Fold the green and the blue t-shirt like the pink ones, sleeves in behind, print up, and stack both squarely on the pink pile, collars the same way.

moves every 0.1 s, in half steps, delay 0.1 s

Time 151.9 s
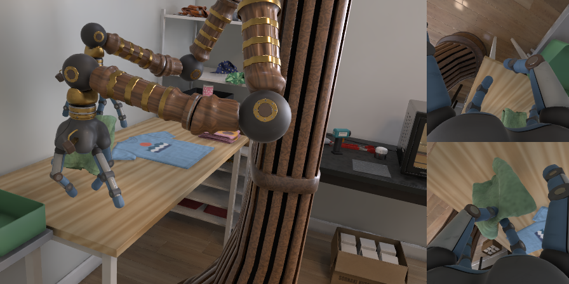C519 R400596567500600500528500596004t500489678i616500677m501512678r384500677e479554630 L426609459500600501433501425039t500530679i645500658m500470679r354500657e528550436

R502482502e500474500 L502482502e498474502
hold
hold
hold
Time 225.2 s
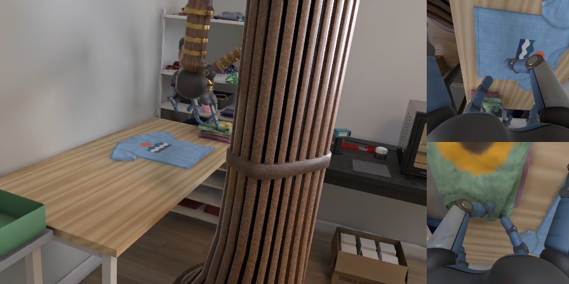C519 R498645759500600500413500451025t500478678i646500657m500522678r356500658e569509718 L471606670499600500413499451039t500530679i645500658m500470679r354500657e483559568

Rt500502499m500497499r499500500
Rt500507497i498500501m500490495r505500504
Rt500501500i501500499m500499500r501500500
Rt500504498i497500503m500494497r502500501
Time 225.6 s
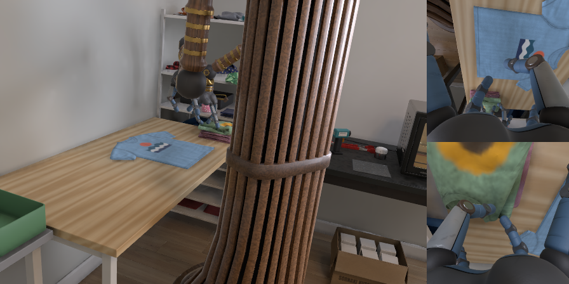C519 R498645759500600500413500451015t500482677i644500659m500517676r357500660e569509718 L471606670499600500413499451039t500530679i645500658m500470679r354500657e483559568

Rt500497502i502500498m500505503r497500497
Rt500501500i499500500m500499500r499500500
Rt500498502i502500498m500504503r498500498
Rt500502499i501500499m500498499r500500501
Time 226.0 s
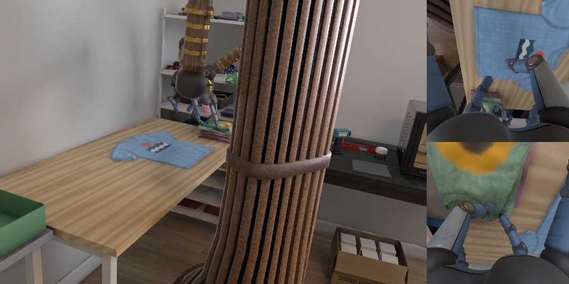C519 R498645759500600500413500451017t500482677i644500659m500518677r354500658e569509718 L471606670499600500413499451039t500530679i645500658m500470679r354500657e483559568

Rt500507496i497500503m500489494r504500504
Rt500502501i501500500m500498501r498500498
Rt500501500i499500501m500497499r499500499
Rt500495503i503500498m500507504r497500497
